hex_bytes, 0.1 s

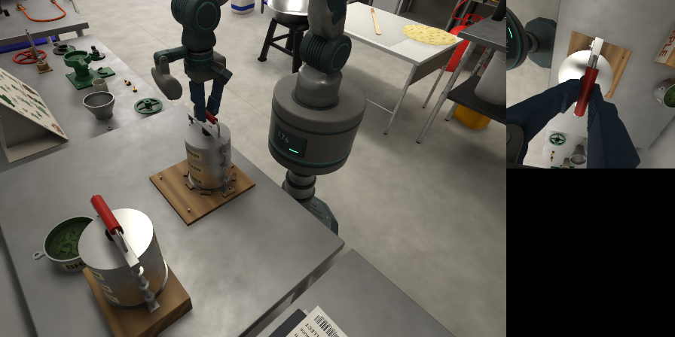R -106 465 652, -1 100 -2, -76 -2 -65, 16. Camera 707, 3 71 71, 100 -5 0

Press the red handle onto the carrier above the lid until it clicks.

800801800800800800A0A
